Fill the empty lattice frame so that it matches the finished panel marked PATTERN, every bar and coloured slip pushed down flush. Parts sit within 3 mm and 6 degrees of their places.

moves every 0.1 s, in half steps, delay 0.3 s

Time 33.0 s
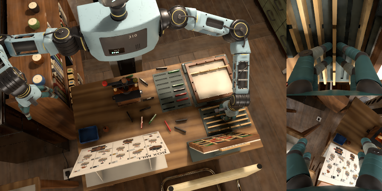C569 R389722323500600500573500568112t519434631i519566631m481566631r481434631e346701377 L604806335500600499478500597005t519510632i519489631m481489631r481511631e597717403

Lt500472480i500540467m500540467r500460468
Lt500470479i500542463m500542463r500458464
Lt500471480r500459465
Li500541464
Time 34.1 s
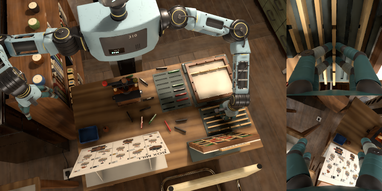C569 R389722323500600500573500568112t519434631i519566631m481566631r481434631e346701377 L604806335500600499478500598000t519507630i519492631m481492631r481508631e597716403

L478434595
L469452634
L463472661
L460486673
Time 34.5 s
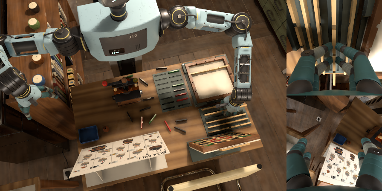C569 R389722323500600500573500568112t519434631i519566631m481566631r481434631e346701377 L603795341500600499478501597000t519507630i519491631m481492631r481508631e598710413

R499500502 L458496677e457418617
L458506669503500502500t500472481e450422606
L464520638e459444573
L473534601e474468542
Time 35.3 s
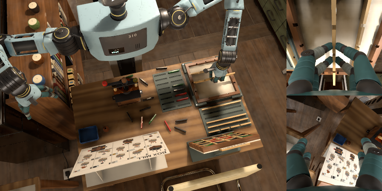C569 R389722323500600500573500568112t519434631i519566631m481566631r481434631e347701377 L592796386500600499478501598000t519507630i519492631m481492631r481508631e589689443

hold
hold
L499500502
L499504502
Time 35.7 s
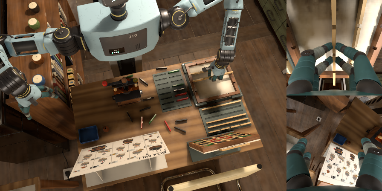C569 R389722323500600500573500568112t519434631i519566631m481566631r481434631e347701376 L592797388500600500478500598000t519507630i519492631m481492631r481508631e589689443

L499510502500502500500
L499512502
L499514502
L499514502
L499514502
L499514502
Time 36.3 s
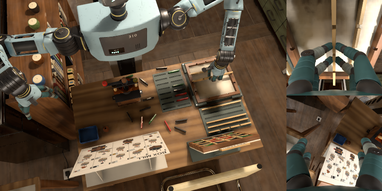C569 R389722323500600500573500568112t519434631i519566631m481566631r481434631e347701377 L592799388500600500479500598000t519507630i519492631m481492631r481508631e590690442

L501512503t500473482m500541463
L500512500
L497510501
L498508499
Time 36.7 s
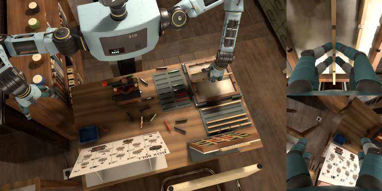C569 R389722323500600500573500568112t519434631i519566631m481566631r481434631e347701377 L592801388500600500479500598000t519507630i519492631m481492631r481508631e591691441

L500508500
L500508500
L499510502
L499510502
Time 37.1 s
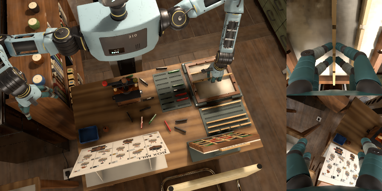C569 R389722323500600500573500568112t519434631i519566631m481566631r481434631e347701377 L592803388500600500479500598000t519508630i519492631m481492631r481508631e591692440

L499512502
hold
hold
hold
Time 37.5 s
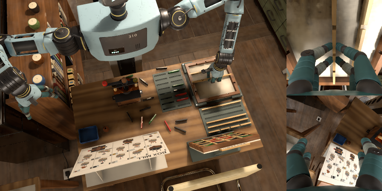C569 R389722323500600500573500568112t519434631i519566631m481566631r481434631e346701377 L592803388499600500479500598000t519508630i519492630m481492631r481508631e591692440

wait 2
L502508501
hold
L502506501
hold
L502504501
L502502501
L499500502t500473483i500541464r500459464
hold
L501500503
L503498502
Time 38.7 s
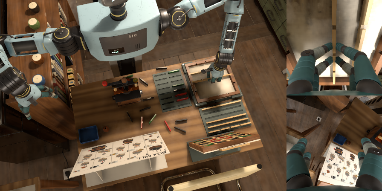C569 R389722323500600500573500568112t519434631i519566631m481566631r481434631e346701376 L592803388499600500479500598000t519508630i519492630m481492631r481508631e591692440

L503500502
L501502503
L499504502
hold
L501504503
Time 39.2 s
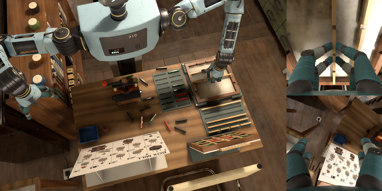C569 R389722323500600500573500568112t519434631i519566631m481566631r481434631e346701376 L592803388499600500479500598000t519508630i519492630m481492631r481508631e591692440

hold
L502504501
L503502499
L501502498t500474484
L500500500
L498498499
hold
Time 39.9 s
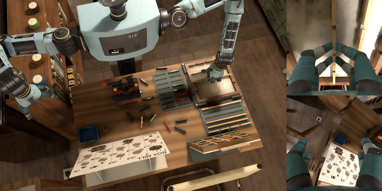C569 R389722323500600500573500568112t519434631i519566631m481566631r481434631e347701377 L592803388499600500479500598000t519508630i519492630m481492631r481508631e591692440

L498498499
L496498500
hold
L497502501
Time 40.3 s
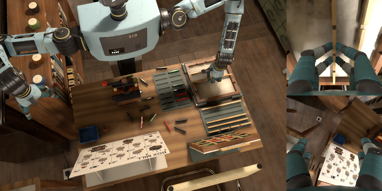C569 R389722323500600500573500568112t519434631i519566631m481566631r481434631e347701376 L592803388499600500479500598000t519508630i519492630m481492631r481508631e591692440

L497504501
L497506501
hold
hold
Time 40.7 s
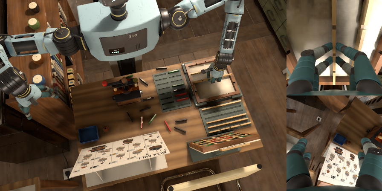C569 R389722323500600500573500568112t519434631i519566631m481566631r481434631e347701376 L592803388500600500479500598000t519508630i519492630m481492631r481508631e591692440

L496504502
hold
L499506502t500474485m500541462r500459463
L499508502
hold
L499502502499498497500
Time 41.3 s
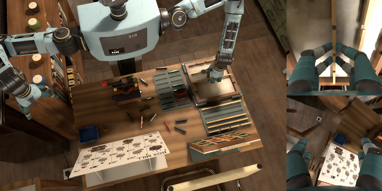C569 R389722323500600500573500568112t519434631i519566631m481566631r481434631e347701377 L592804388500600500479500598000t519508630i519492630m481492631r481508631e591692439

L499502502501498494500
L499504502501496491500
L499506502502496489500
L499508502502494489500
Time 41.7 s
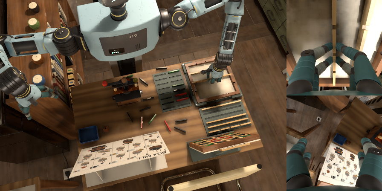C569 R389722323500600500573500568112t519434631i519566631m481566631r481434631e346701377 L592805388500600500478500598000t519508630i519492630m481492631r481508631e592693439

L499510502502496489500
L501510503
L503510502500500496500
L503510502501502498500
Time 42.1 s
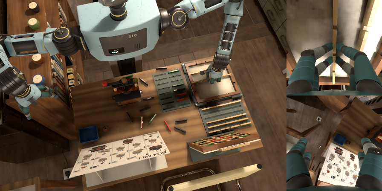C569 R388722323500600500573500568112t519434631i519566631m481566631r481434631e346701377 L592805388506600501476501597000t519508630i519493630m481492631r481508631e592693438

L503508502500504500500
L503508502501504503500
hold
L503506502
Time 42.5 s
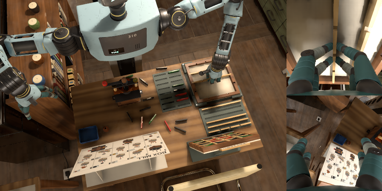C569 R388722323500600500573500568112t519434631i519566631m481566631r481434631e346701377 L592805387507600501476501597000t519509631i519493630m481492631r481508631e592693438

hold
hold
L502504504
hold
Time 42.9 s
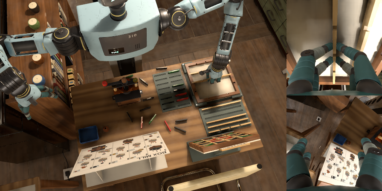C569 R388722323500600500573500568112t519434631i519566631m481566631r481434631e347701377 L592805387506600501477501597000t519508630i519493630m481492630r481508631e592693438

hold
L503506502
L503506502499498497500
L502500501500500500500
Lt500473484i500540466
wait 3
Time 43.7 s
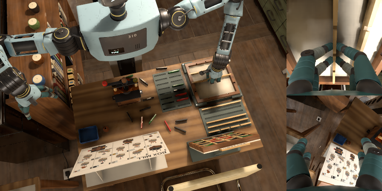C569 R388722323500600500573500568112t519434631i519566631m481566631r481434631e347701376 L592805387506600501477501597000t519509631i519493630m481492630r481508631e592693438

Lt500483492i500527483m500529481r500471481
L501500503t500497499i500505498m500505498r500494498
Lt500502500i500498500m500498500r500502500
Lt500504500i500496500m500496500r500504500
Lt500506500i500494500m500494500r500506500
Lt500507500i500493500m500494500r500507500
Lt500504500i500495500r500505500
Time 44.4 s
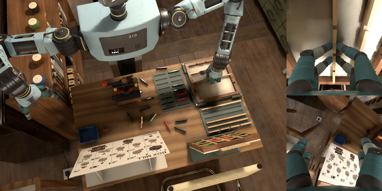C569 R389722323500600500573500568112t519434631i519566631m481566631r481434631e347701376 L592805388505600501477501597004t519510631i519490631m481490631r481510631e592693438

Lr500502500
hold
L500498500i500500501
hold
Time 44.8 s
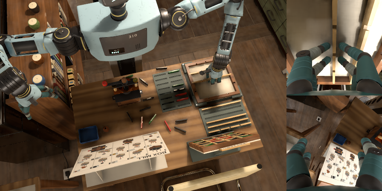C569 R389722323500600500573500568112t519434631i519566631m481566631r481434631e347701376 L592805388506600501477500597017t519517631i519483630m481484631r481517631e592693438

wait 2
L499480497
L504460490
L516444458
L532442423499500502500t500495500i500504500m500504500r500496500
L549456384t500492497i500513495m500512495r500488495
L559472356500500504500t500496500i500504500m500504500r500496500
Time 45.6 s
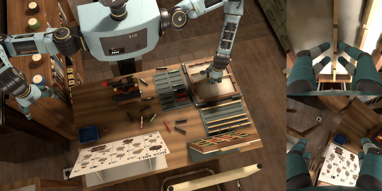C569 R389722323500600500573500568112t519434631i519566631m481566631r481434631e347701376 L592802387506600501477501597017t519517631i519483631m481483631r481517631e591692439

L565486343500500504500t500492497i500515494m500514495r500486495
L567494336t500503501i500497501m500497501r500503501
L565496335498500503500t500502502i500496502m500497502r500504502
L565498335t500503502
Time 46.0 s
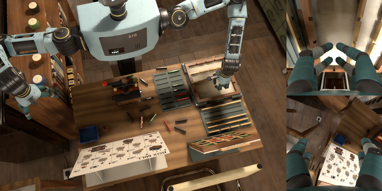C569 R389722323500600500573500568112t519434631i519566631m481566631r481434631e346701377 L600794368504600501477500597004t519511630i519491630m481490629r481510629e596700429

L565498335498500503500t500501501e489568352
L564502344e474558342
L552516372i500499500m500499500
L537528407
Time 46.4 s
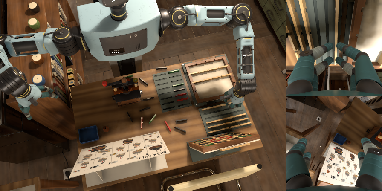C569 R389722323500600500573500568112t519434631i519566631m481566631r481434631e346701377 L610794344501600501477499597007t519512631i519489631m481489631r481511631e598710414

L521528447
L512520477
hold
hold
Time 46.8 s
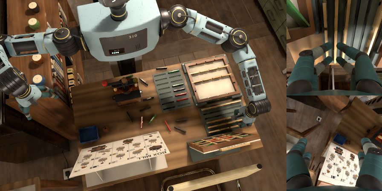C569 R389722322500600500573500568112t519434631i519566631m481566631r481434631e346701377 L619796322499600501477499597008t519512631i519488631m481488631r481512631e593719390

hold
hold
L499500502
hold
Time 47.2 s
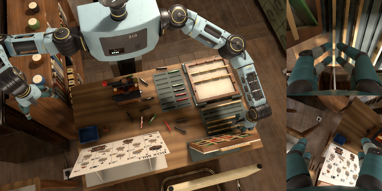C569 R389722323500600500573500568112t519434631i519566631m481566631r481434631e346701377 L621798319500600500477500597009t519512631i519488631m481488631r481512631e591720386

L501504503
L505510503499502502500
L507516504
L505518503
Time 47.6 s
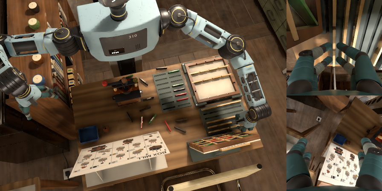C569 R389722323500600500573500568112t519434631i519566631m481566631r481434631e346701377 L621799319501600500477500597009t519512631i519488631m481488631r481512631e591721386

L503520502
L500524500
L499524502
L499522502
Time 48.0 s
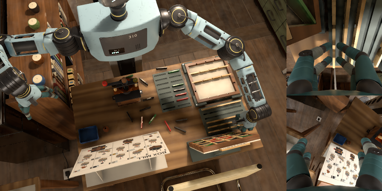C569 R389722323500600500573500568112t519434631i519566631m481566631r481434631e346701377 L622802319500600500478500598009t519512631i519488631m481488631r481512631e590722384

L501514503
hold
hold
L499500502
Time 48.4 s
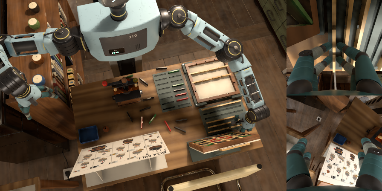C569 R389722323500600500573500568112t519434631i519566631m481566631r481434631e346701377 L622805319500600500478500598009t519512631i519488631m481488631r481512631e589724383

Lt500495500i500505500m500505500r500495500
hold
Lt500495500i500505500m500505500r500495500
Lt500494497i500509496m500509496r500491496
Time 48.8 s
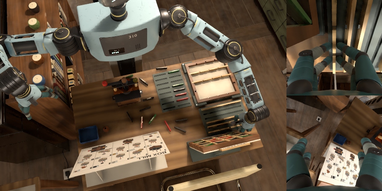C569 R389722323500600500573500568112t519434631i519566631m481566631r481434631e346701377 L622806319500600500478500598007t519512631i519488631m481488631r481512631e589724383

Lt500482490i500527484m500526484r500474484
Lt500473481i500540468m500539469r500461469
Lt500471479i500542463m500542464r500458464
Lr500459465
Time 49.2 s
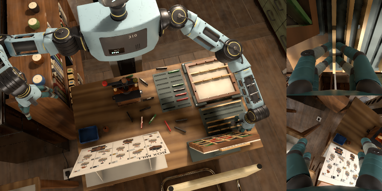C569 R389722323500600500573500568112t519434631i519566631m481566631r481434631e346701377 L622806319500600500478500598002t519508631i519491631m481491631r481509631e589724383

Lt500472481m500541465
hold
hold
L499482502
L500464504
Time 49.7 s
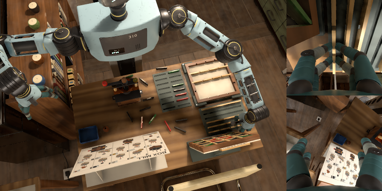C569 R389722323500600500573500568112t519434631i519566631m481566631r481434631e346701377 L622806319500600500478500598000t519507630i519491631m481492631r481508631e589724383

L496440518
L491428537
L481432575
L475444612
L468464642
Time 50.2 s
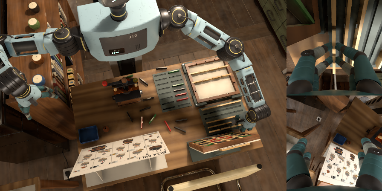C569 R389722323500600500573500568112t519434631i519566631m481566631r481434631e346701377 L622802319500600500478500598000t519507630i519491631m481492631r481508631e591722385

L464480656
L461492662
L461498662
L461502662e479426617
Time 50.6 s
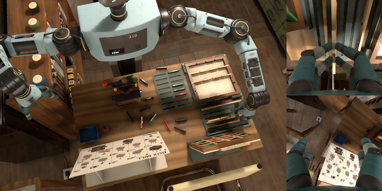C569 R389722323500600500573500568112t519434631i519566631m481566631r481434631e346701377 L618792337501600499478501598000t519507630i519491631m481492631r481508631e598711411

L463506654e470434604
L469520625501502503500
L477534589
L485534550
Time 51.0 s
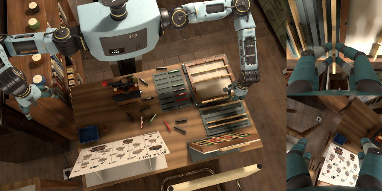C569 R389722323500600500573500568112t519434631i519566631m481566631r481434631e346701377 L613791360501600499478501598000t519507630i519491631m481492631r481508631e597701426

L492524524502500501500t500473482i500542463m500541464
hold
hold
hold
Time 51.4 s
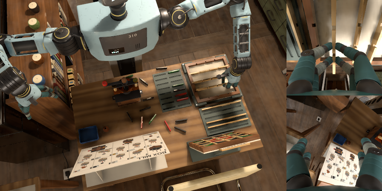C569 R389722323500600500573500568112t519434631i519566631m481566631r481434631e346701377 L609796376501600499479501598000t519507630i519491631m481492631r481508631e593695436

hold
L499502502
L499506502
L499510502502498501500
L499512502
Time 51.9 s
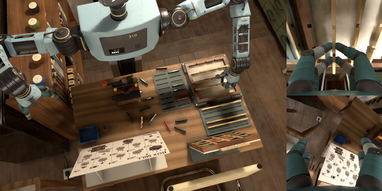C569 R389722323500600500573500568112t519434631i519566631m481566631r481434631e346701377 L608797377501600500479500598000t519507630i519491631m481492631r481508631e593695436

L499514502
L499514502
L499514502
L499512502
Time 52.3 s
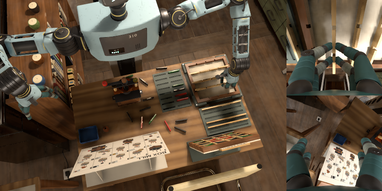C569 R389722323500600500573500568112t519434631i519566631m481566631r481434631e346701377 L608799377500600500478500598000t519507630i519491631m481492631r481508631e594696435

L501512503
L500510500
L497508501
L497506501
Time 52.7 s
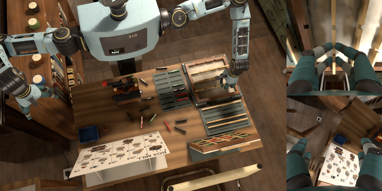C569 R389722323500600500573500568112t519434631i519566631m481566631r481434631e346701377 L608801377500600501478499598000t519507630i519491631m481492631r481508631e594697434

L499506502
L501508503t500474483
L499510502
L499510502
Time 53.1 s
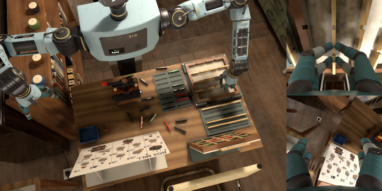C569 R389722323500600500573500568112t519434631i519566631m481566631r481434631e346701377 L608803377500600501478499598000t519507630i519491631m481492631r481508631e595698433

L499510502
hold
L499502502498500499500
hold
